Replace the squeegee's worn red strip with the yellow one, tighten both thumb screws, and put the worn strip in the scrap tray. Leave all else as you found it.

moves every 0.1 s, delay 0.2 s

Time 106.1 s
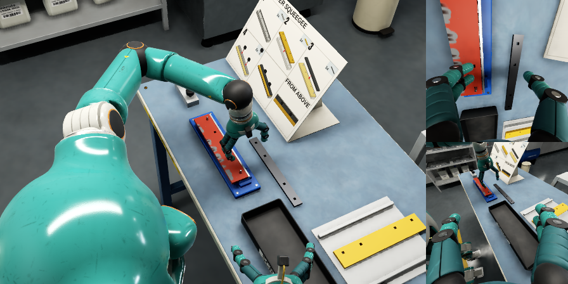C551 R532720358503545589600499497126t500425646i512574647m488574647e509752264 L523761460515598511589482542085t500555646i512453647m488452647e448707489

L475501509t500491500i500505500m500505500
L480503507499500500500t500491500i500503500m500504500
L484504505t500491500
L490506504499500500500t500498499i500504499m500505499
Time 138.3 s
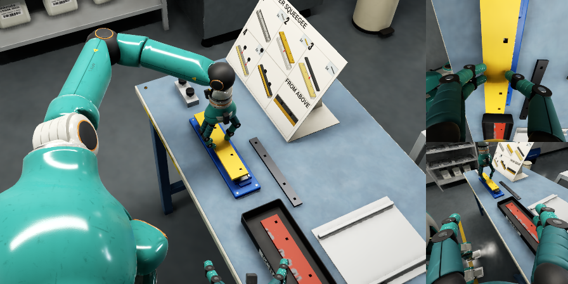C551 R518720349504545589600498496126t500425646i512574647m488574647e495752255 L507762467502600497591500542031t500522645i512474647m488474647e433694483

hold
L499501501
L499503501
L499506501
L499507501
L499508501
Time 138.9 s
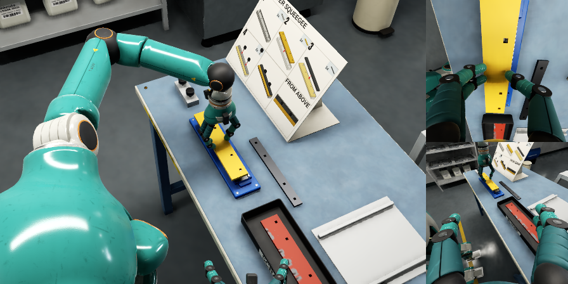C551 R518720349504545589600498496126t500425646i512574647m488574647e495752255 L507763467502600497591499542031t500522645i512474647m488474647e433694483

L499509501
L499509501
L499506500
L499507500
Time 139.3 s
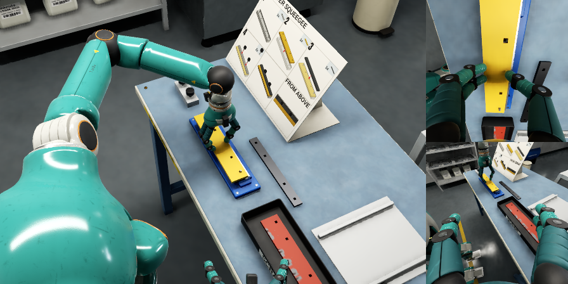C551 R518720349504545589600499496126t500425646i512574647m488574647e495752255 L507765467502600497591499542031t500522645i512474647m488475647e433695483

L499507500
L500500500500500500500
hold
hold
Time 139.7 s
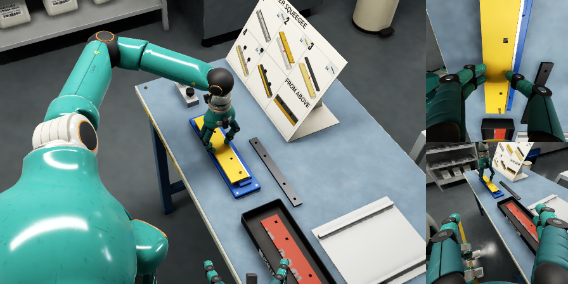C551 R518720349504545589600498496126t500425646i512574647m488574647e495752255 L507767467502600497591499542031t500522645i512474647m488475647e433696483

hold
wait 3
Lt500480491i500517494m500517494
L500500500501501500500t500495497i500506498m500506497
Lt500507500i500496500m500496499
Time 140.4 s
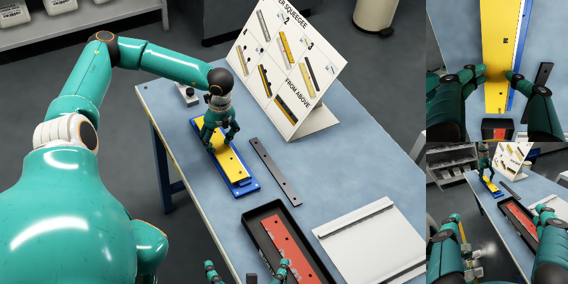C551 R518720349504545589600498496126t500425646i512574647m488574647e495752255 L507767467502600497591499542031t500522645i512474647m488475647e433696483

L500500501t500510501i500494500m500494500
Lt500511501i500493500m500492500
Lt500506500i500496500m500496500
Lt500501500
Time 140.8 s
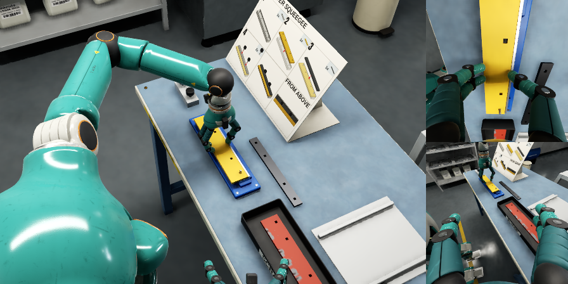C551 R518720349504545589600498496126t500425646i512574647m488574647e495752255 L506767467502600498591499541041t500529646i512471647m488471646e433696483

hold
L500499500
L500496500
L500491499
L500485500
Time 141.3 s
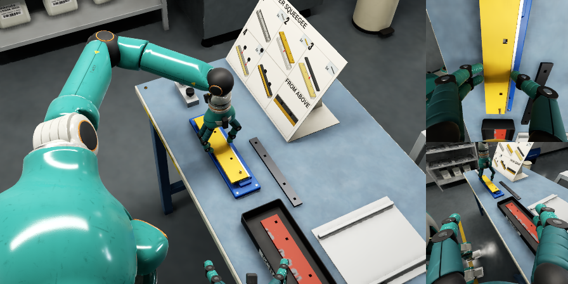C551 R518720350504545589600498496126t500425646i512574647m488574647e495752255 L506766467502600498591499541047t500532646i512468647m488468646e433696483

L500479500
L500475500
L500482500
hold
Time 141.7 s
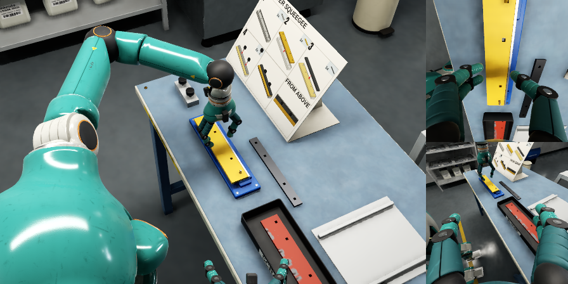C551 R518720349504545589600498496126t500425646i512574647m488574647e495752255 L506757467502600498591499541047t500532646i512468647m488468646e432691483

hold
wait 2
Lt500505501i500496501m500496501
Lt500517503i500483503m500483503
Lt500531503i500473503m500471503
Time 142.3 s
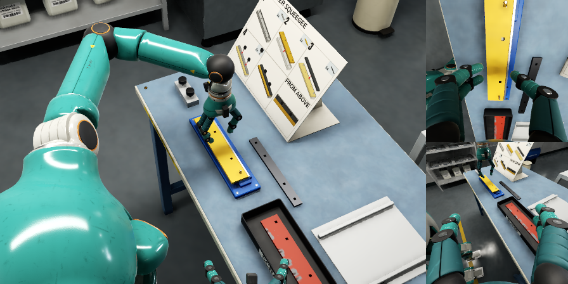C551 R518720350504545589600499496126t500425646i512574647m488574647e495752255 L506755467502600498591499541047t500532646i512468647m488468646e432690483

Lt500534499i500465499m500469500
Li500473497m500473497
Lt500514497m500484497
Lt500507498
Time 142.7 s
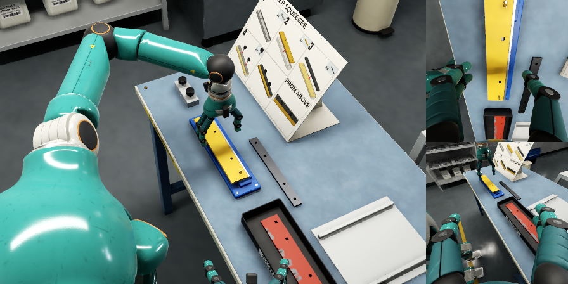C551 R518720350504545589600498496126t500425646i512574647m488574647e495752255 L506755467502600498591499541111t500566648i512436649m488438649e432690483

hold
L501500500t500498499i500502499m500502499
L507500497t500489500i500510500m500511500
L515501494t500488500i500511500m500511500
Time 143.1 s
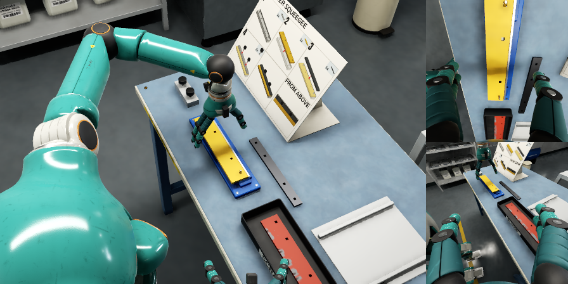C551 R518720350504545589600498496126t500425646i512574647m488574647e495752255 L506755467502600498591499541126t500575646i512427647m488426647e432690483

L524503491500500501500t500489500i500511500m500511500
L532504488t500493499i500510499m500510499
L537504486501499500500t500495499i500510499m500510499
L538504486t500495500i500511500m500511500
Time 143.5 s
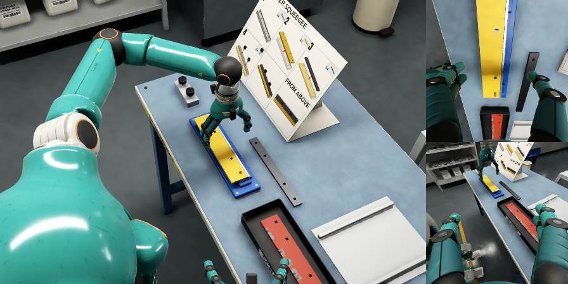C551 R518720350504545589600498496126t500425646i512574647m488574647e495752255 L515756464501600497591500541104t500561646i512440647m488440647e443698481

L537504486501499500500t500494500i500512498m500512498
L536505486t500492500i500512494m500513494
L536508486501500501500t500492500i500513489m500513489
L534513487t500491499i500513486m500513486
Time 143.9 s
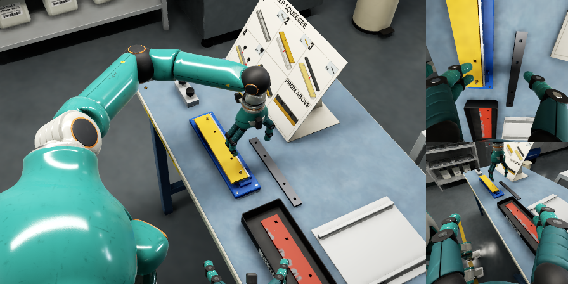C551 R518720350504545589600498496126t500425646i512574647m488574647e495752255 L531758458501600498591500542082t500554646i512455646m488455645e460705475

L527517490501500500500t500491495i500511490m500511490
L517520494t500491492i500505495m500504495
L509518497t500491489i500502499m500502499
L503514498t500489489i500503500m500503500
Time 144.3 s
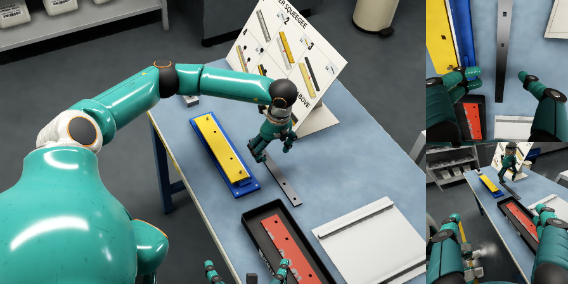C551 R518720349504545589600498496126t500425646i512574647m488574647e495752255 L544764453499600499591501542055t500543643i512471631m488471631e472709467

L501508500t500490492
Lt500495498i500501499m500501499
Lt500499502i500505498m500505498
Lt500503501i500501500m500501500
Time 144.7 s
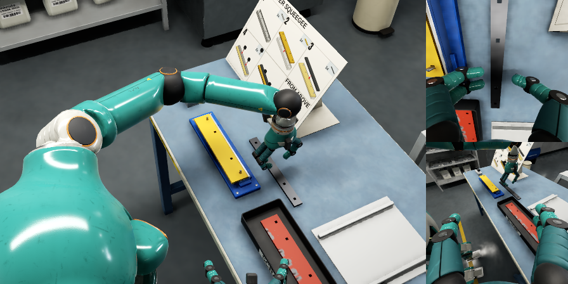C551 R518720349504545589600498496126t500425646i512574647m488574647e495752255 L546769452500600499591501542039t500530630i512473631m488473631e472711466

L499501500t500498498
L500505499m500498501
L501510499i500499500
L501515498
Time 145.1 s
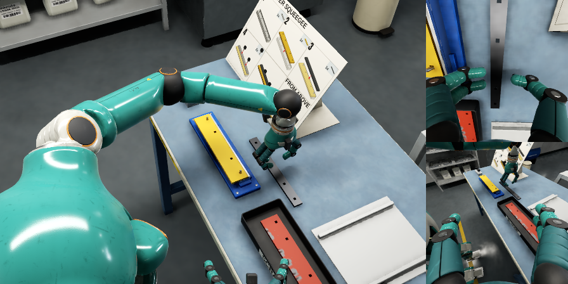C551 R518720349504545589600498496126t500425646i512574647m488574647e495752255 L546770452500600499591501542037t500530630i512475631m488475630e472711466

L501517499t500499500
L501515500
L501510500
L500506499
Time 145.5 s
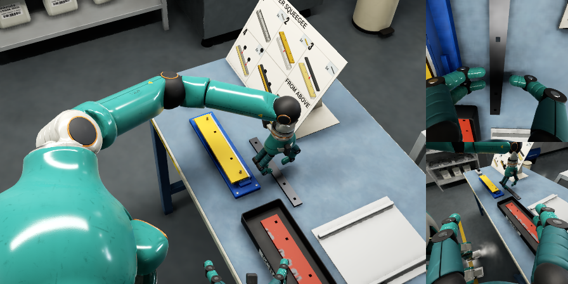C551 R518720349504545589600499496126t500425646i512574647m488574647e495752255 L546776452499600499591501543036t500528629i512474631m488474631e473714465

hold
hold
hold
hold
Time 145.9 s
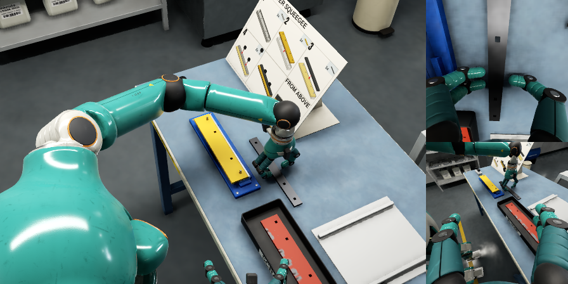C551 R518720350504545589600498496126t500425646i512574647m488574647e495752255 L546779451500600499591501542036t500527630i512474630m488474631e473715464

hold
L500502501
L500504501
L500505500
L500505500
L500506500
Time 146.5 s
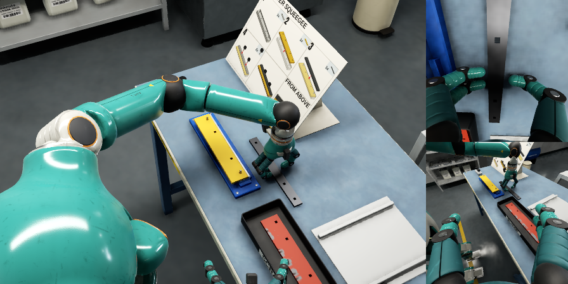C551 R518720350504545589600498496126t500425646i512574647m488574647e495752255 L546780452500600499591501543036t500527630i512474630m488474631e473715464

L500505500
L500500500
hold
hold
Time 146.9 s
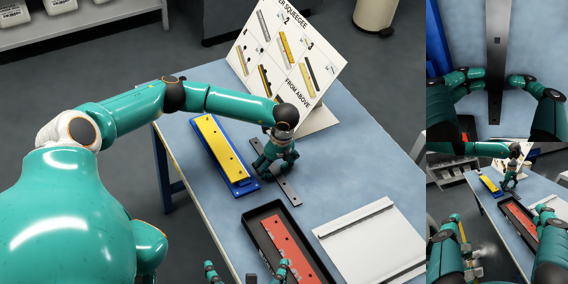C551 R518720349504545589600498496126t500425646i512574647m488574647e495752255 L546781452500600499591500542036t500527629i512474630m488474630e473716464

hold
L500500500
hold
Lt500495500i500505500m500505500
L500502500
L500503500i500505500m500505500
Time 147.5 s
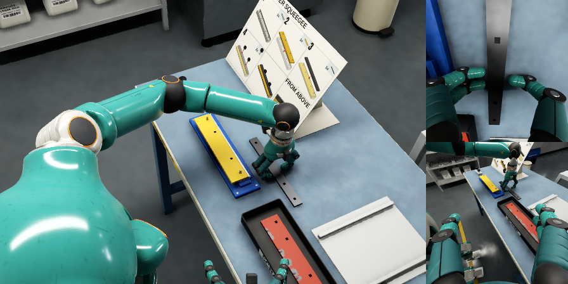C551 R518720349504545589600498496126t500425646i512574647m488574647e495752255 L546781452500600499591501543034t500526629i512475630m488475630e473716464

L500504500t500498500i500505500m500505500
L500504500t500498500i500499500m500502500
Lm500499500
L500504500t500497501
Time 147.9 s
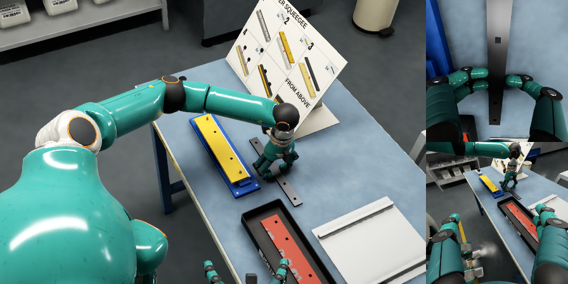C551 R518720349504545589600498496126t500425646i512574647m488574647e495752255 L546781452500600499591500542025t500522629i512479630m488480630e473716464

Lt500497501
Lt500497501i500499501m500499501
Lt500500499i500502500m500502500
Lt500491495i500510497m500510497
Lt500483489i500517492m500516492
Lt500479487i500518491m500518491
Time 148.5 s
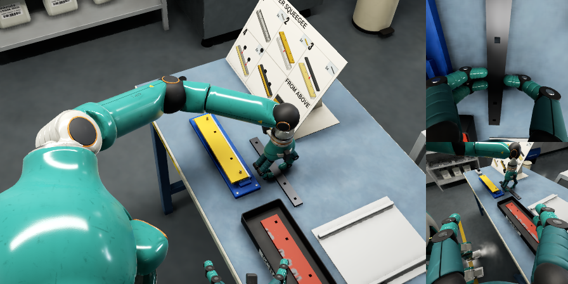C551 R518720349504545589600499496126t500425646i512574647m488574647e495752255 L547781452500600499591500543024t500519629i512478630m488478630e473716464

Li500516492
Lt500478487i500518492m500518492
Lm500518491
Lt500479486i500518491
L499500500
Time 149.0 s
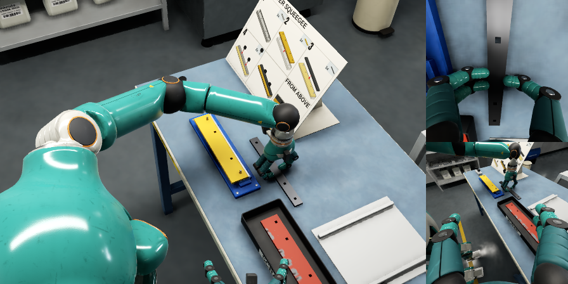C551 R518720349504545589600498496126t500425646i512574647m488574647e495752255 L547781452500600499590500543020t500518628i512480629m488480629e473716464

L499489500
L497474501
L493458503
L483458507
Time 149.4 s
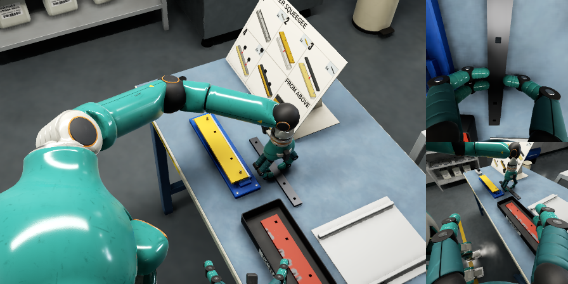C551 R518720350504545589600499496126t500425646i512574647m488574647e495752255 L546778452500600499591501543020t500518629i512481630m488481629e472714465

L468473514
L456490519
L454498521
L457499520
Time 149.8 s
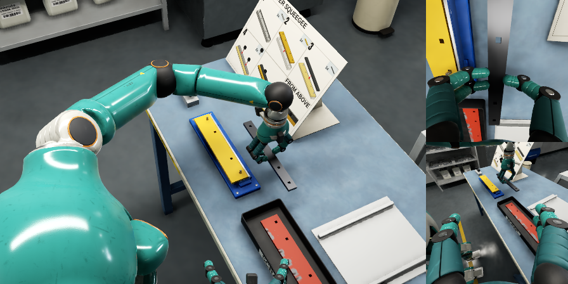C551 R518719349504545589600498496126t500425646i512574647m488574647e495752255 L538764455500600500591500542020t500518629i512481630m488481629e465708472

L462499517
L468500514499500501500
L474501511
L480503509
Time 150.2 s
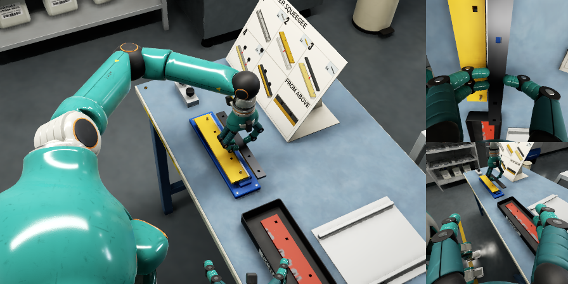C551 R518719350504545589600498496126t500425646i512574647m488574647e495752255 L517764464500600499591500542020t500518629i512481630m488481629e443700481

L488505506
L493505503
hold
hold
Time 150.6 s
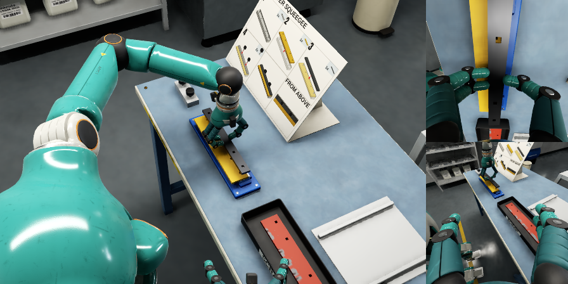C551 R518719350504545589600498496126t500425646i512574647m488574647e495752255 L510766468500600499591501542020t500518629i512481630m488481629e437698482

L500499500
hold
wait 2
L500501499502501498500
L500502498503501496500
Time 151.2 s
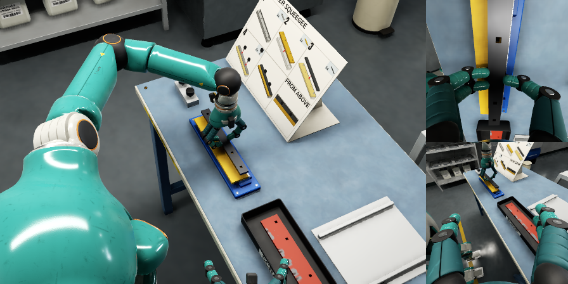C551 R518720350504545589600498496126t500425646i512574647m488574647e495752255 L510767468500600499591501542020t500518629i512481630m488481629e437698482

L499503498503500497500
L499504499
L500505499
L500505499
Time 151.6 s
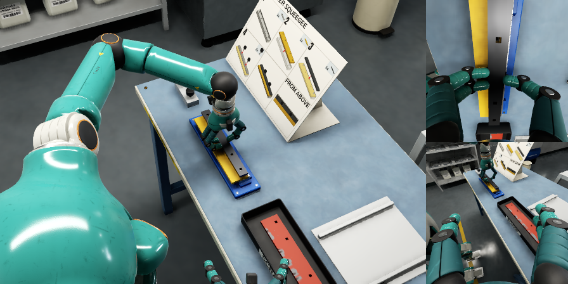C551 R518720350504545589600498496126t500425646i512574647m488574647e495752255 L510768468504600503591496542020t500518629i512481630m488481629e435697482

L500505500
L500505500
L500504500
L500499500
